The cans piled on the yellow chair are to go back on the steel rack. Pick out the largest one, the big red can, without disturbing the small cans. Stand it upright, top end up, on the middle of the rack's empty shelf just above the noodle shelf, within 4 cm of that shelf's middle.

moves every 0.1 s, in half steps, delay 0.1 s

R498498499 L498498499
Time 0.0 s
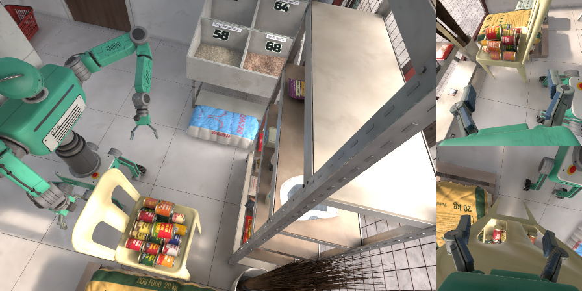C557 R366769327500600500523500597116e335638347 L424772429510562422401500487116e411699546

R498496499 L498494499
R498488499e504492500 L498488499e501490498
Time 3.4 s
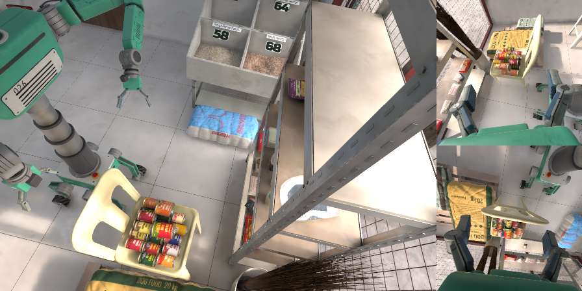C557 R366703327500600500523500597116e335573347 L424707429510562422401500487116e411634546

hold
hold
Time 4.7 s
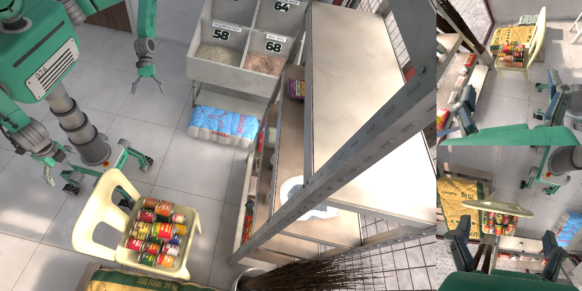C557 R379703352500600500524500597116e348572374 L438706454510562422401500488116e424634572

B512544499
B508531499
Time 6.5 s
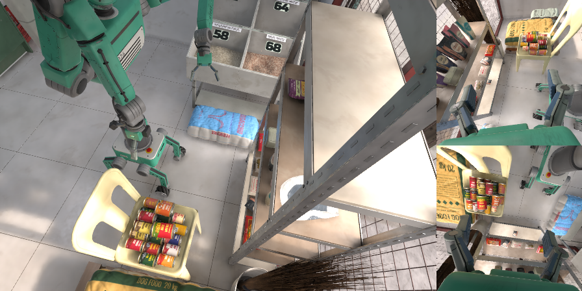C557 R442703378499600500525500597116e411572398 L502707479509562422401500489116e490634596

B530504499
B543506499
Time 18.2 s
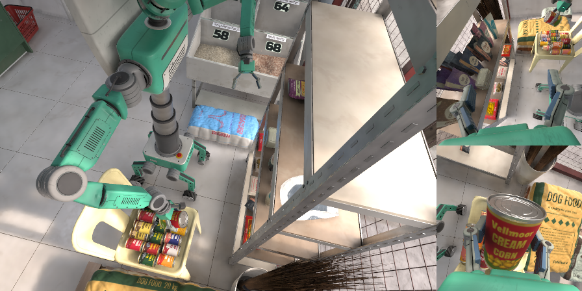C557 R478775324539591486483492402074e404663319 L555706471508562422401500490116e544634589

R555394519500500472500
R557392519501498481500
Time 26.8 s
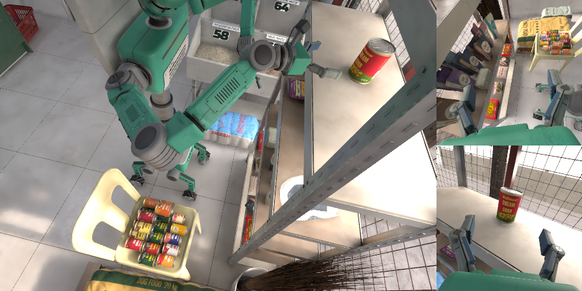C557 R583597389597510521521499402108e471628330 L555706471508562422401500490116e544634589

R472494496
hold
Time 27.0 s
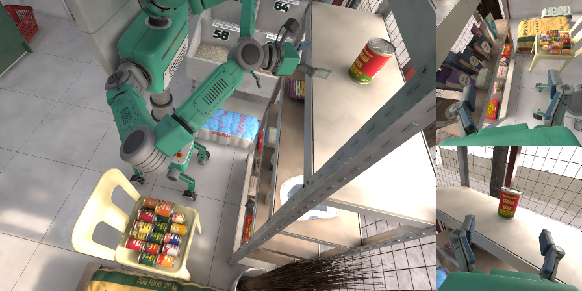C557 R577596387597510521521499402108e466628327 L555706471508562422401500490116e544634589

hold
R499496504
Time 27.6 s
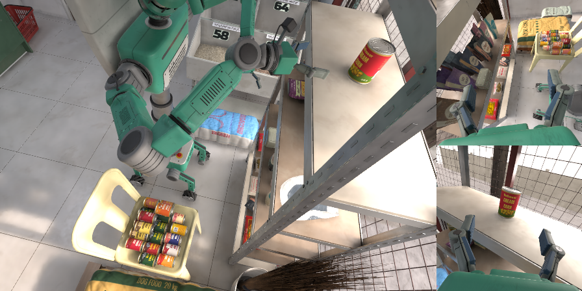C557 R576596387597510522522499402108e465628327 L555706471508562422401500490116e544634589

hold
hold
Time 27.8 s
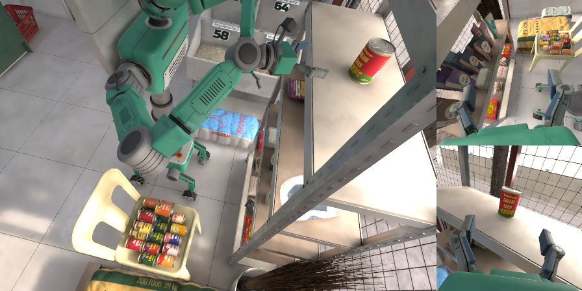C557 R576596387597510522522499402108e465628327 L555706471508562422401500490116e544634589

hold
hold
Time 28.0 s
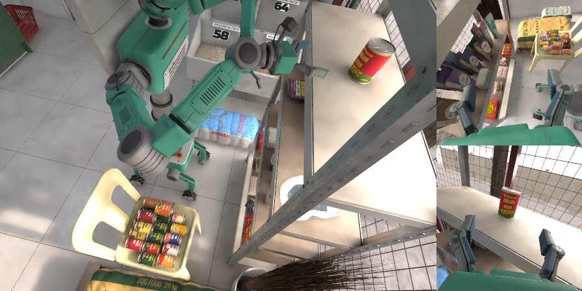C557 R576596387597510522522499402108e465628327 L555706471508562422401500490116e544634589

hold
hold
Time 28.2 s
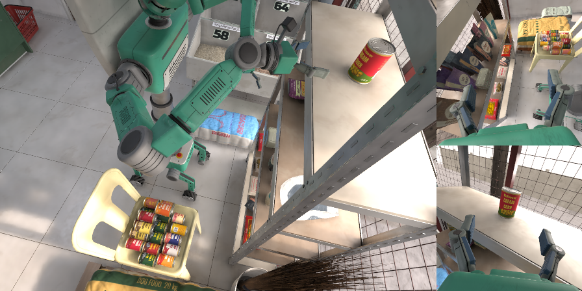C557 R576596387597510522522499402108e465628327 L555706471508562422401500490116e544634589

hold
hold
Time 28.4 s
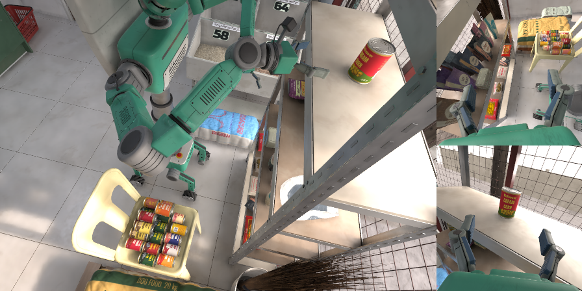C557 R576596387597510522522499402108e465628327 L555706471508562422401500490116e544634589

hold
hold
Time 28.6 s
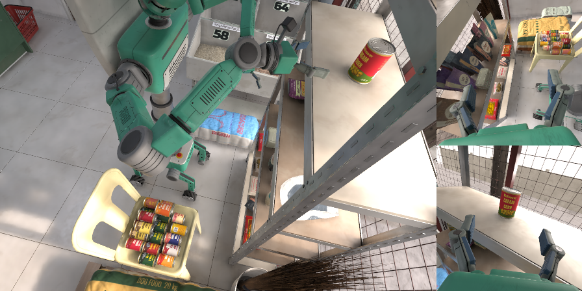C557 R576596387597510522522499402108e465628327 L555706471508562422401500490116e544634589

done
